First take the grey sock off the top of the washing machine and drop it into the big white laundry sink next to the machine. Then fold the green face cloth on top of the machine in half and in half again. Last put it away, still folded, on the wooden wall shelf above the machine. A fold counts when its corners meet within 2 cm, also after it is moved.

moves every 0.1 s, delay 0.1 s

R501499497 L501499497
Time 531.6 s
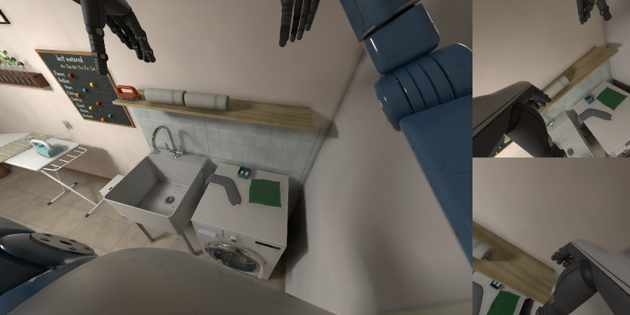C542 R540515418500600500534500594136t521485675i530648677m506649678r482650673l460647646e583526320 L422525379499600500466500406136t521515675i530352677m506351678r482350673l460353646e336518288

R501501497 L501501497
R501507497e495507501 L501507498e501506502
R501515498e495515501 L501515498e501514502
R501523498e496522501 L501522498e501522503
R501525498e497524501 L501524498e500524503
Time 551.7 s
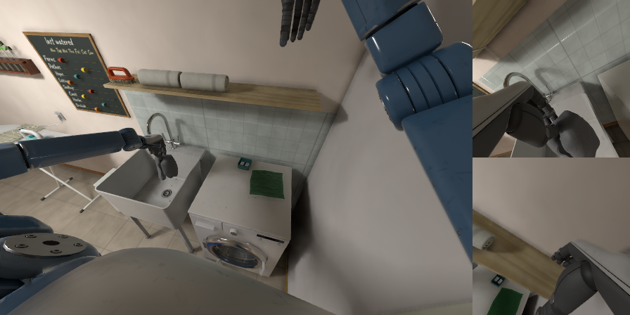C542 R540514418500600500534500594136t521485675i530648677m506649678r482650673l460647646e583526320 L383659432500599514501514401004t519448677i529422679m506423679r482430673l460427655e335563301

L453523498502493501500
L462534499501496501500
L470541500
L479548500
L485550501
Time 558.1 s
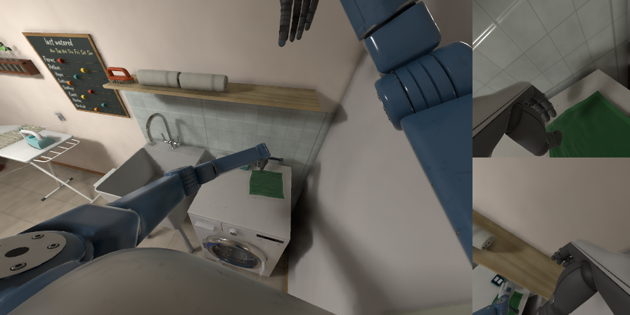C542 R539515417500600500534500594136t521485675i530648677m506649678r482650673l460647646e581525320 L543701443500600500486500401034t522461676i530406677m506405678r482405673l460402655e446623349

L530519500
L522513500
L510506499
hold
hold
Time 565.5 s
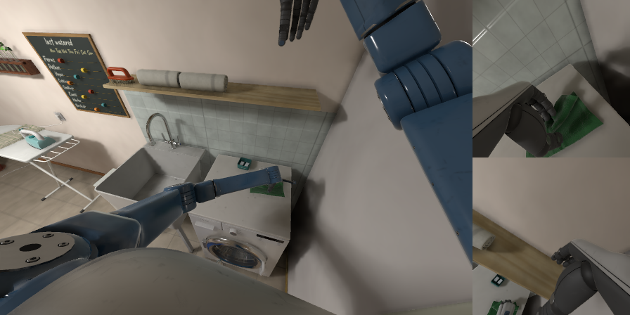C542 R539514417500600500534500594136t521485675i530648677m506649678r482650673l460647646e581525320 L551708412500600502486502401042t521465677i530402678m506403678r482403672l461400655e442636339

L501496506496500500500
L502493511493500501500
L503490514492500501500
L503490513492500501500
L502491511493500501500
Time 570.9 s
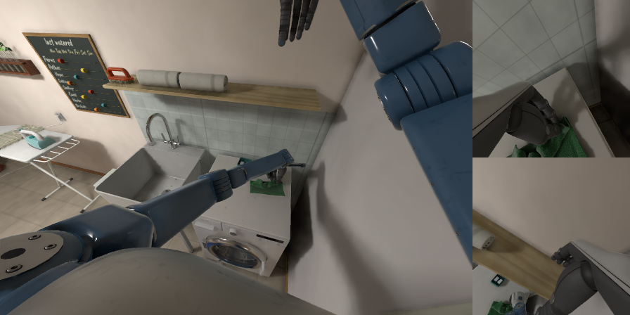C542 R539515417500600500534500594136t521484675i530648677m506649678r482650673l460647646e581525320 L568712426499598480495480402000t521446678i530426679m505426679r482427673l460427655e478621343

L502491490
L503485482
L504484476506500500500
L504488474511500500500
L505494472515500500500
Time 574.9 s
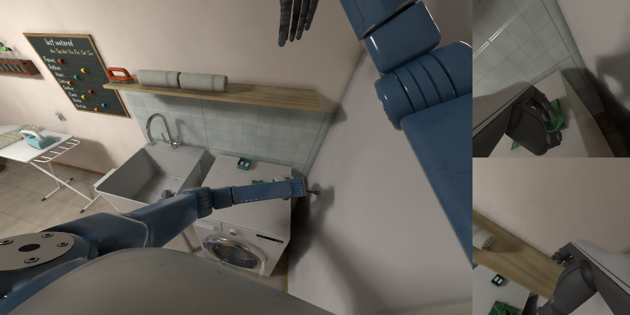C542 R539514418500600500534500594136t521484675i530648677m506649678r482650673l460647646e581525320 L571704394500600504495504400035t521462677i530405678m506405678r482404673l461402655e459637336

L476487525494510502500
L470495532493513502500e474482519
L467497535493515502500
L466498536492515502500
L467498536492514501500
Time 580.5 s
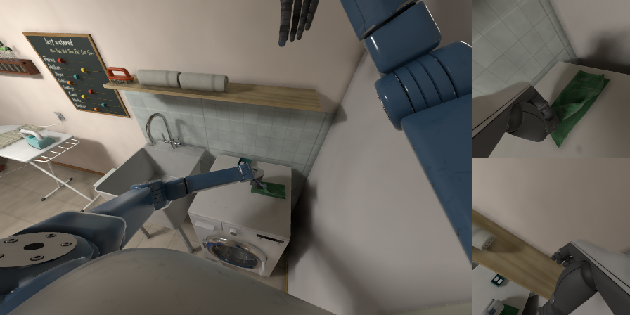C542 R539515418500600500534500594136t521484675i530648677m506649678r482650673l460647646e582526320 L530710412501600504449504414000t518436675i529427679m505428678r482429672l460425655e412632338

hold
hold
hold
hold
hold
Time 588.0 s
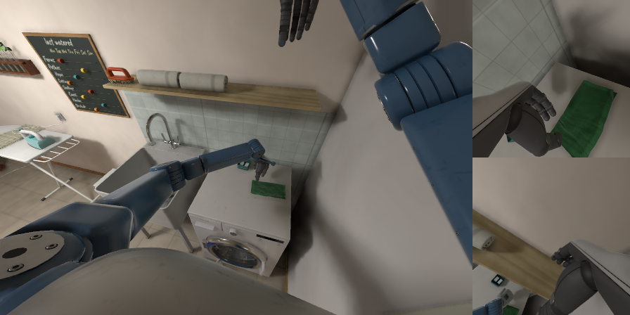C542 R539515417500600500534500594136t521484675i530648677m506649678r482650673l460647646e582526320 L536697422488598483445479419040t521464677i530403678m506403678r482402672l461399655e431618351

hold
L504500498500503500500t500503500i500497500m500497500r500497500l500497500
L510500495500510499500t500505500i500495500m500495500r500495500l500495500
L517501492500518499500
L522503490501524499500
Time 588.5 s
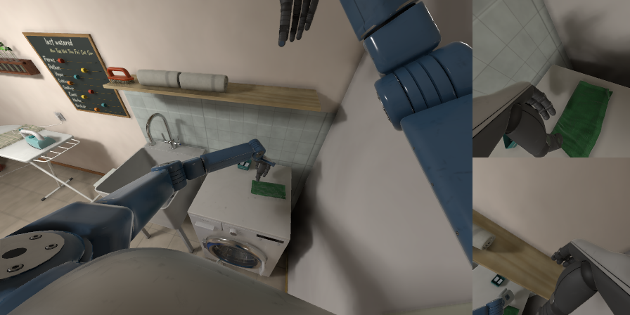C542 R539515417500600500534500594136t521485675i530648677m506649678r482650673l460647646e582526320 L539697421487598484438479425047t521468677i530399678m506399678r482398673l461395655e432618351

L526504488501528498500
L528504487501530498500
L527503488501531498500
L528503487500531498500
L525505487500529498500
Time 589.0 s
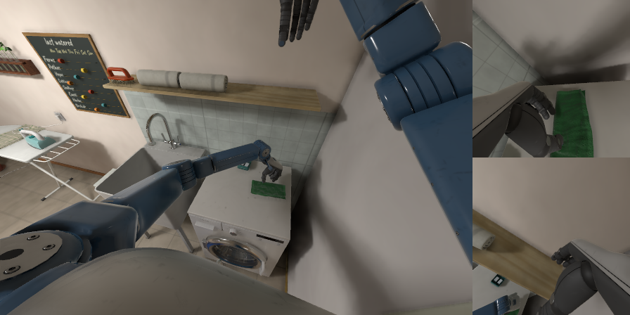C542 R539515417500600500534500594136t521484675i530648677m506649678r482650673l460647646e582526320 L550700417484598492410482461050t521469677i530398678m506398678r482397673l461394655e442617352

L522506486500526498500
L518509485501523498500
L517513482501520498500
L515516479500517499500e527502493
L512515478500514499500
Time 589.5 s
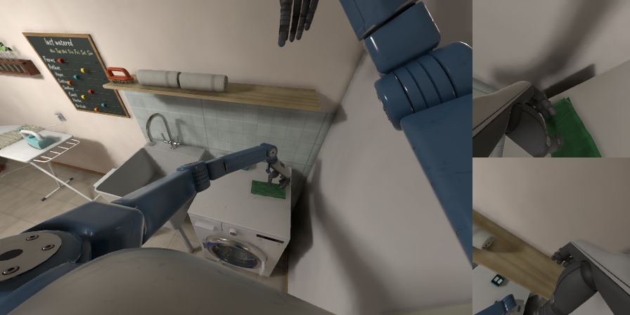C542 R539515417500600500534500594136t521484675i530648677m506649678r482650673l460647646e581526320 L562706410485599501401485508050t521469677i530398678m506398678r482397673l461394655e456618351

L509510480500510499500
L506505482
L505501483500501500500
L504499483
L504499482
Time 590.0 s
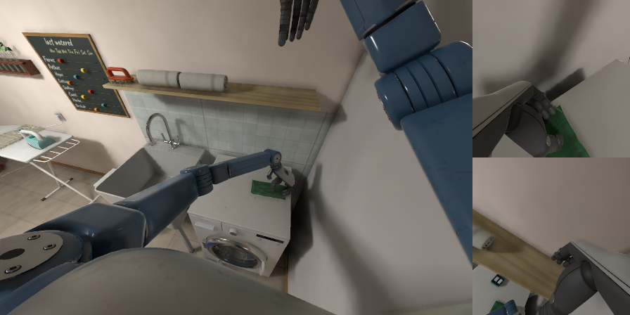C542 R539514417500600500534500594136t521484675i530648677m506649678r482650673l460647646e581525320 L566710401486599503403486520050t521469677i530398678m506398678r482397673l461394655e459620349

L504499482
L503497484
L502493486
L499485490
L495478497499500499500
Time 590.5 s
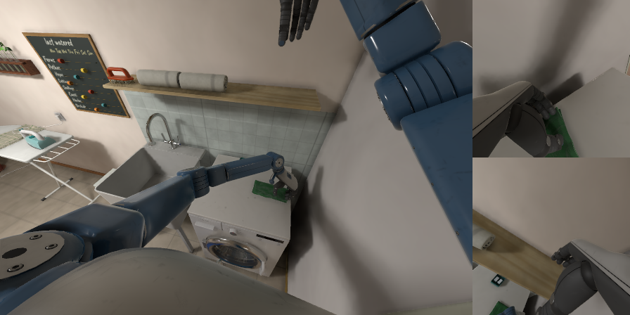C542 R539514417500600500534500594136t521484675i530648677m506649678r482650673l460647646e581525320 L568708393486599503403486520050t521469677i530398678m506398678r482397673l461394655e455622348

L488479510498500495500
L479490524497500488500
L473503531496500485500e482508496
L471510530496500486500
L476512522498499490500
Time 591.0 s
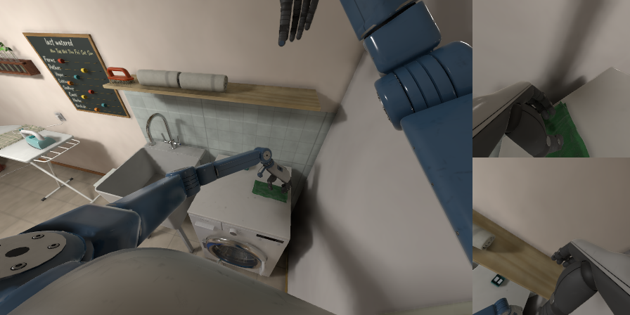C542 R539514417500600500534500594136t521484675i530648677m506649678r482650673l460647646e581525320 L560703403503600499402503521050t521469677i530398678m506398678r482397673l461394655e445623349

L481513512499499496500
L488509504
L495503500
hold
hold
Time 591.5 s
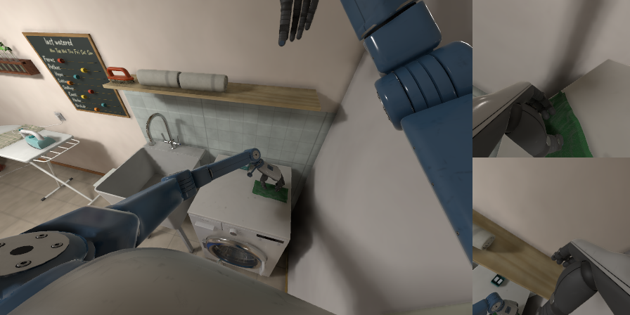C542 R539514417500600500534500594136t521484675i530648677m506649678r482650673l460647646e582525320 L553708407509600498402509520050t521469677i530398678m506398678r482397673l461394655e441626346

L499499499
hold
hold
L499498498
hold
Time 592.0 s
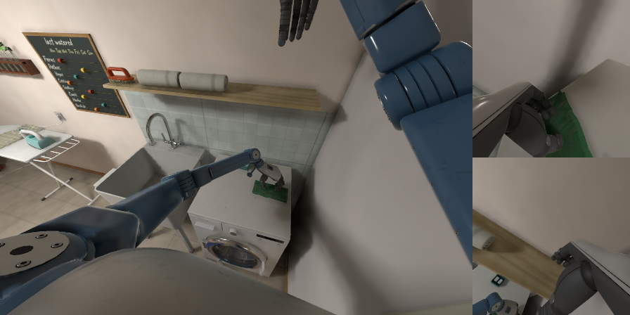C542 R539514417500600500534500594136t521484675i530648677m506649678r482650673l460647646e581525320 L553708407508600498402509520050t521469677i530398678m506398678r482397673l461394655e441626346

hold
hold
L500498497500504500500
L499498495501508500500
L499498494501510500500
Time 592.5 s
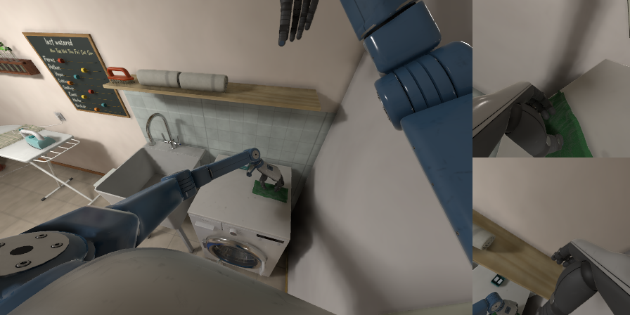C542 R539514417500600500534500594136t521484675i530648677m506649678r482650673l460647646e582525320 L552708407509600498403509523050t521469677i530398678m506398678r482397673l461394655e441626346

L499498495500509500500
L500498496
L500498497
L500499498500500500500
hold
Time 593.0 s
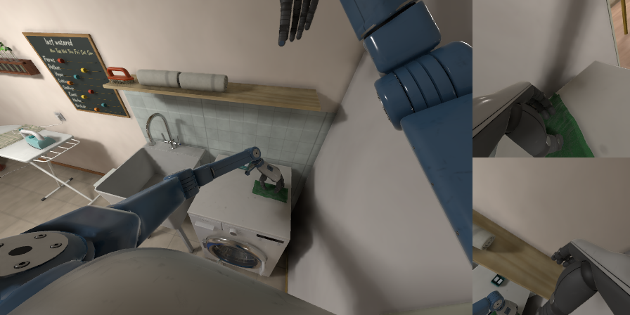C542 R539514417500600500534500594136t521485675i530648677m506649678r482650673l460647646e581525320 L552708406509600497406509533050t521469677i530398678m506398678r482397673l461394655e444625347

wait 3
L501498498
hold
L501498498
hold
hold
L500500498
L500502498
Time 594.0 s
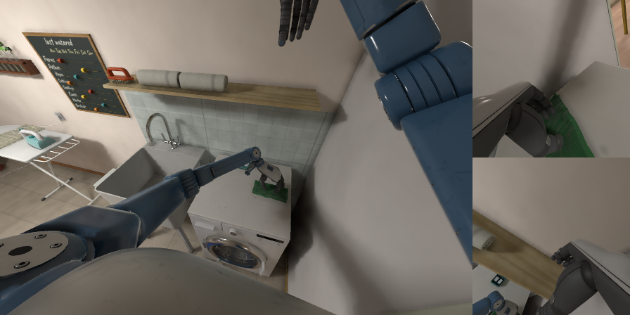C542 R539514417500600500534500594136t521484675i530648677m506649678r482650673l460647646e581525320 L552708405509600497406509533050t521469677i530398678m506398678r482397673l461394655e444625347

L499504499
L499504499
L500504499
L500505498
L500505499
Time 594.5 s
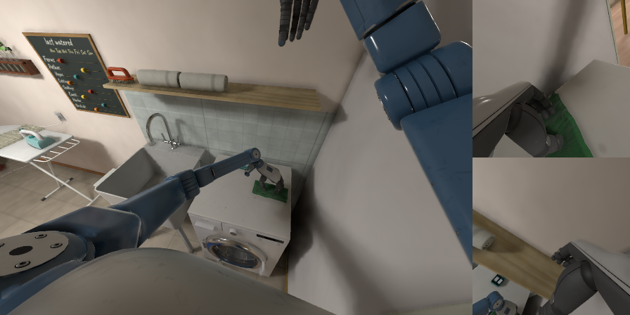C542 R539514417500600500534500594136t521484675i530648677m506649678r482650673l460647646e581525320 L552710405509600497406509533050t521469677i530398678m506398678r482397673l461394655e445626346

L500505499
L500505498
L500507498
L500498498t500501500
hold
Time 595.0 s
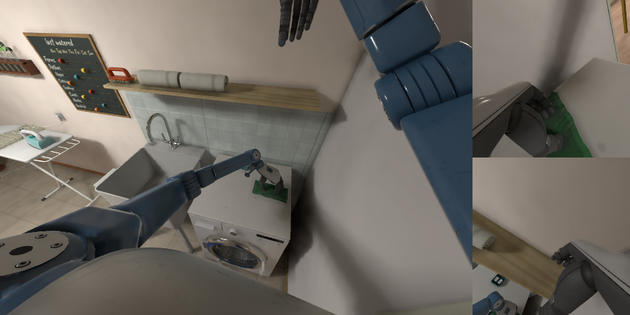C542 R539514418500600500534500594136t521484675i530648677m506649678r482650673l460647646e582526321 L552712406508600498406509533049t521468676i530398678m506398678r482397673l461394655e446627347

hold
hold
hold
hold
L500500498
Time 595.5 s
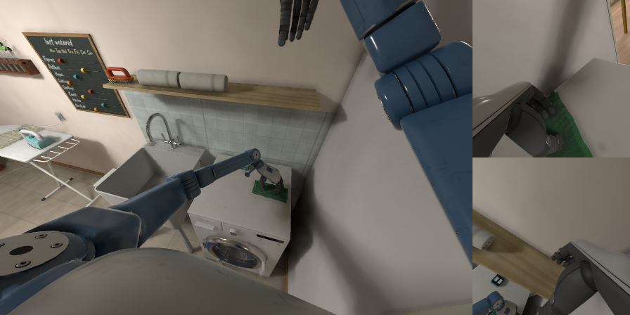C542 R539514417500600500534500594136t521484675i530648677m506649678r482650673l460647646e581525320 L552712406508600497406509533050t521469676i530398678m506398678r482397673l461394655e445627346

Lt500499500i500501500m500502500r500502500l500502500
Lt500496500i500504500m500505500r500505500l500505500
L501500498l500505500
Lt500496500i500504500m500505500r500505500l500505500
Lt500496500i500504500m500505500r500505500l500505500
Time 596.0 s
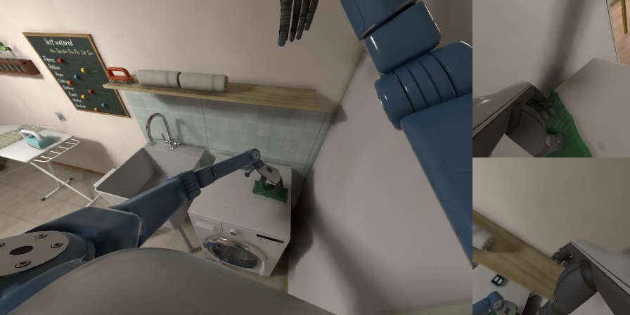C542 R539514417500600500534500594136t521484675i530648677m506649678r482650673l460647646e581525320 L552712406508600497406509533044t521467676i530401678m506402678r482401673l461399655e445627346

Li500504500m500505500r500505500l500505500
Lt500496500i500505500m500505500r500505500l500505500
Lt501496500i500505500m500505500r500505500l500505500
Lt501496500i500505500m500505500r500505500l500505500
Lt500496500i500505500m500505500r500505500l500505500
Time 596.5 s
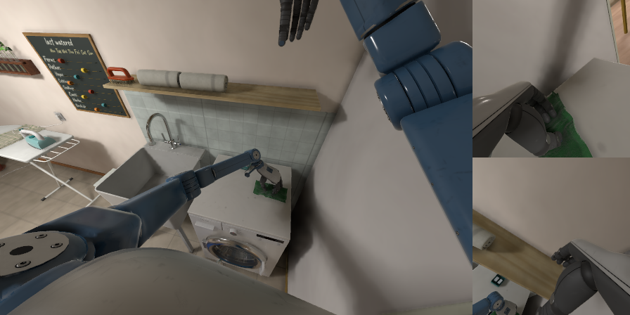C542 R539514417500600500534500594136t521484675i530648677m506649678r482650673l460647646e581525320 L552712406508600497406509533032t521462677i530408678m506410678r482409673l461406655e446627346

Lt500495500i500505500m500505500r500505500l500505500
Lt500495500i500505500m500505500r500505500l500505500
Lt500495500i500505500m500506500r500505500l500505500
Lt500495500i500505500m500506500r500505500l500505500
Lt500495500i500506500m500506500r500505500l500505500
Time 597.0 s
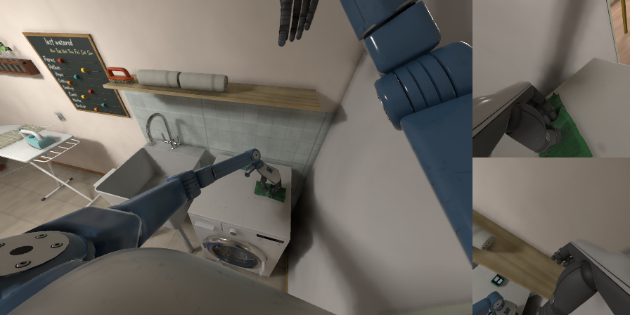C542 R539514417500600500534500594136t521484675i530648677m506649678r482650673l460647646e581525320 L552712406509600497406509533018t521456677i530415678m506418678r482417673l461414655e446627346

Lt500495500i500506500m500506500r500505500l500505500
Lt500495500i500506500m500506500r500505500l500505500
Lt500494500i500506500m500507499r500505500l500505500
Lt500493500i500507500m500507499r500505500l500505500
Lt500497499i500508499r500505500l500505500
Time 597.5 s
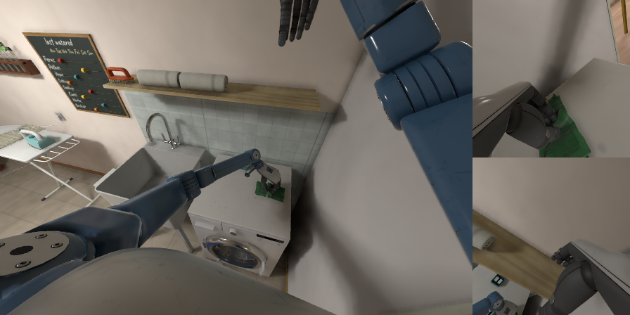C542 R539514417500600500534500594136t521484675i530648677m506649678r482650673l460647646e581525320 L552712406509600497406509533006t521451677i530423679m505426679r482425673l460423655e446627346

Lt501483495i499510496m501506497
Lt503470490i499516494m501510495
Lt504459485i498519492m501512494
Lt504460484
Lt504460484i498519492
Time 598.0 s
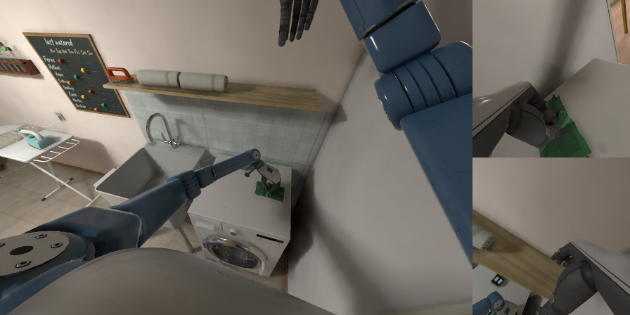C542 R539514417500600500534500594136t521484675i530648677m506649678r482650673l460647646e581525320 L552712406509600497406509533001t521450678i530428678m505429679r482430673l460427655e446627346

Li499520491
hold
Li497522491
L500500498
hold
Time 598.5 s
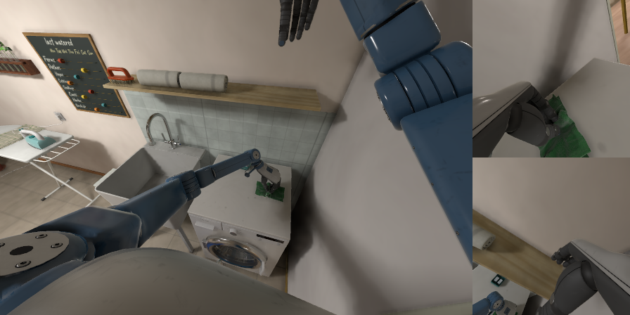C542 R539514417500600500534500594136t521484675i530648677m506649678r482650673l460647646e581525320 L552712406509600497406509533000t522448677i531426679m505428679r482430673l460428655e446627346

L500498498
L500489498501500502500
L501478498501500503500
L501467499501500503500
L500464499501500504500
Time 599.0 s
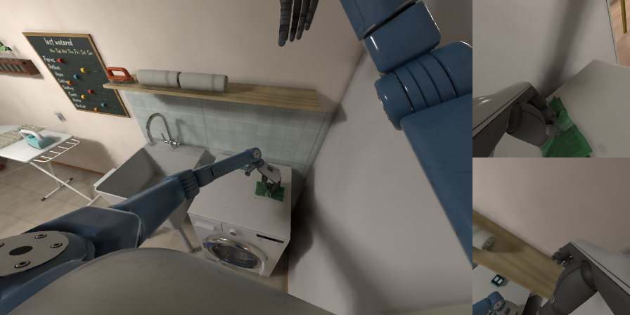C542 R539515417500600500534500594136t521485675i530648677m506649678r482650673l460647646e581525320 L552708405507600498406507533000t521448677i530426679m505428679r482430673l460428655e444625347

L498463499502500506500
L496464500503500509500
L494466501504500513500e507472517
L493469502505500516500
L496482501505500517500
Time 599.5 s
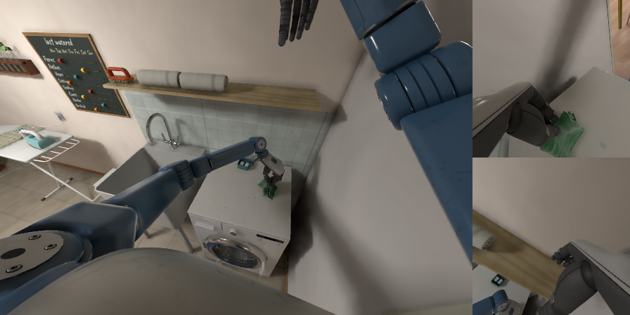C542 R539514417500600500534500594136t521484675i530648677m506649678r482650673l460647646e582525320 L550692406497600502406496533000t521448677i530426679m505429679r482430673l460428655e440616353

L501499498505500517500
L509513495505500514500
L515519494504500510500
L519519492502500505500
L520517491501500502500
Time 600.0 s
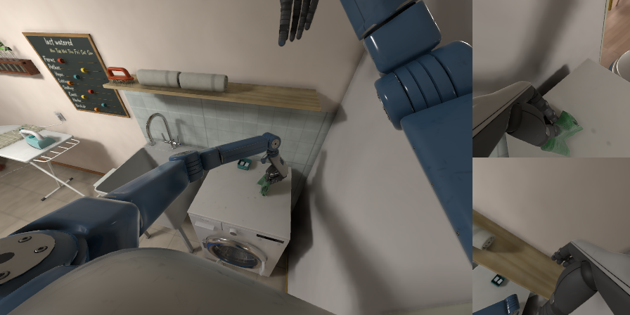C542 R539514417500600500534500594136t521484675i530648677m506649678r482650673l460647646e581525320 L550691406469595510411467531000t521448677i530426679m505429679r482430673l460428655e451609356

L520516491
L520515491
L521514490
L521513491
L522513491
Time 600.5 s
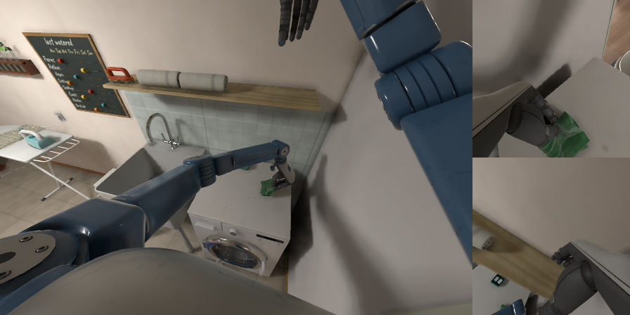C542 R539514417500600500534500594136t521484675i530648677m506649678r482650673l460647646e581525320 L560700403467594510411465531000t521448677i530426679m505429679r482430673l460428655e464612353

L522512491
L521510490
L519508491
L517507492
L515505493
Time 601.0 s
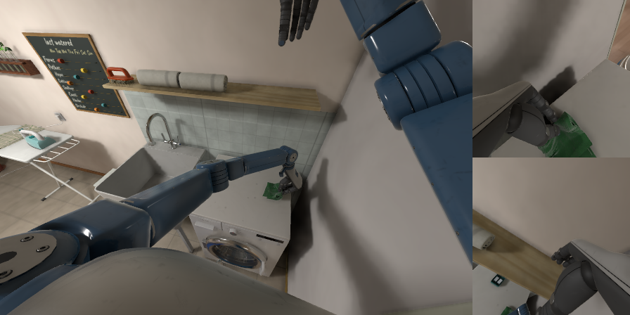C542 R539514417500600500534500594136t521485675i530648677m506649678r482650673l460647646e581525320 L570706399467594510411465531000t521448677i530426679m505429679r482430673l460428655e476613348

L509503495
hold
hold
hold
hold
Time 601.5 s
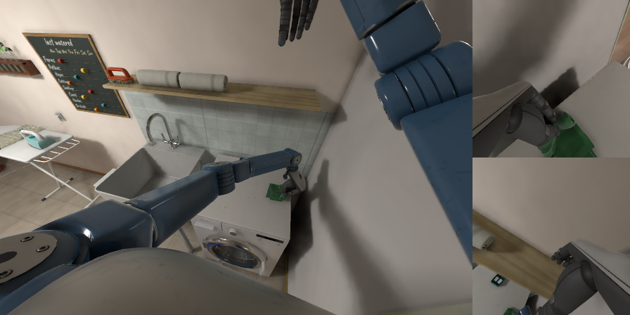C542 R539514417500600500534500594136t521484675i530648677m506649678r482650673l460647646e581525320 L575708397467594511411465531000t521448677i530426679m505429679r482430673l460428655e481613346

L499498498
L498498498
hold
L499498499
hold
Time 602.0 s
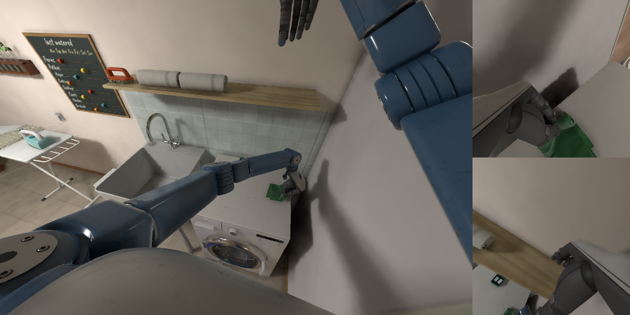C542 R539514417500600500534500594136t521484675i530648677m506649678r482650673l460647646e581525320 L575708397467594511411466531000t521448677i530426679m505429679r482430673l460428655e480614346

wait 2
Li498521491l500499500
Lt503473489i499511495m501504496r500495500l500495501
Lt501493496i500494500m501490499r500491500l499488501
Lt500508499i500486499m501487500r500485500l500485500
Lt500512500m501486499r501490499l500484500
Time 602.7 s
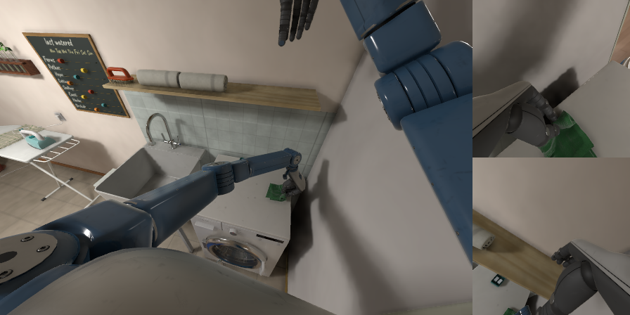C542 R539514417500600500534500594136t521484675i530648677m506649678r482650673l460647646e581525320 L575708397467594511411466531001t521446676i530423679m505425678r482425673l460422656e481613346

Lt500514501i500487498m500487499r500489500l501491499
Lt500505501i500494500m500493500r500493500l501495500
Li500498500m500498500
L499497498t500501500i500499500m500498500r500495500l500496500
L500491498t500505500i500496500m500495500r500493500l500494500e506493501
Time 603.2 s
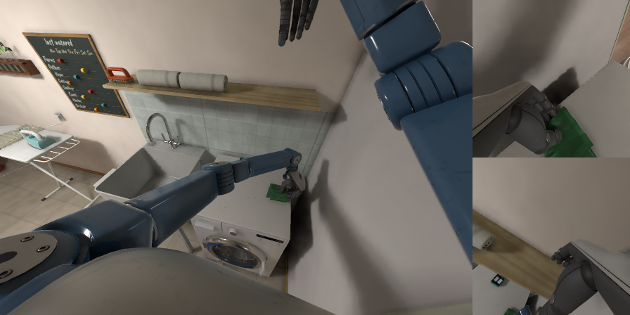C542 R539514417500600500534500594136t521484675i530648677m506649678r482650673l460647646e581525320 L575708397467594511411466531030t521459677i530408678m506408678r482410672l461407655e481613346

L501484498t500501500i500499501m500499501r500498500l500498500e505490503
L502479498500500499500t500503500i500497500m500497500r500497500l500497500
L501479497499500498500t500505500i500495500m500495500r500495500l500495500
L497481498498501494500t500509500i500491500m500491500r500491500l500491500
L492483499497500489500t500501500i500499500m500500501r500500501l500500499
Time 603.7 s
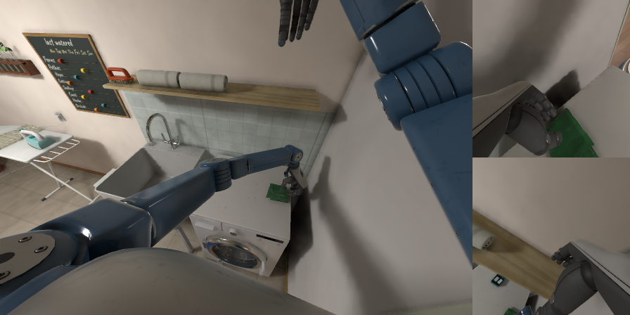C542 R539515417500600500534500594136t521484675i530648677m506649678r482650673l460647646e581526320 L576701397469594511411467531038t521463677i530404678m506403678r482403672l461400655e477611349

L483490496495498486500t500501500i500499500m500499500r500499500l500499500
L476496492494497485500t500503500i500497500m500497500r500497500l500497500
L471503490494496486500t500508500i500492500m500492500r500492500l500492500
L472505490495496487500t500511500i500490500m500490500r500490500l500490500
L477506490496496490500t500511500i500490500m500490500r500489500l500490500
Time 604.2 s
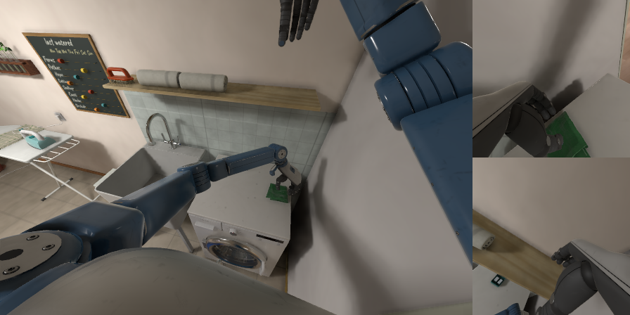C542 R539515417500600500534500594136t521484675i530648677m506649678r482650673l460647646e581526320 L569697394491599504405490529052t521470677i530396678m506396678r482396673l461393655e454620350

L484504492497497493500t500511500i500490500m500489500r500489500l500490500
L493502495t501511500i500489500m500489500r500489500l501493500
Lt501511500i500489500m500489500r500490500l501493500
Lt500510500i500490500m500490500r500490500l501494500
L500499499500500500500r500494500
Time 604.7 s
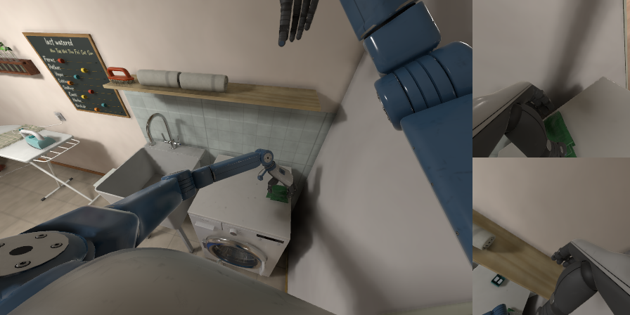C542 R539515417500600500534500594136t521484675i530648677m506649678r482650673l460647646e582526320 L562699392502600500403502526087t521488677i530379678m506379678r482378673l462378655e441626347

Ll500496499
Lt500503500i500498500m500498500r500498500l499495498
Lt500506500i500495500m500495500r500494500l499492497
Lt500509500i500491500m500492500r500491500l499491496
Lt500510500i500490500m500490500r500490500l499491496
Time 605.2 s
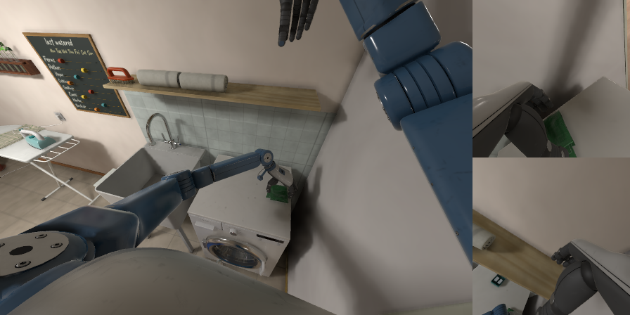C542 R539515417500600500534500594136t521484675i530648677m506649678r482650673l460647646e581526320 L562699392502600500403502526104t521496677i530371678m506371678r482370673l462371654e441626347

Lt500510500i500491500m500489500r500490500l499491496
Lt500510499i499494500m500489499r500490500l500491496
Lt501509498i500491498m500490499r500490500l500491496
Li500494499m500494500l499491495
Li500495499
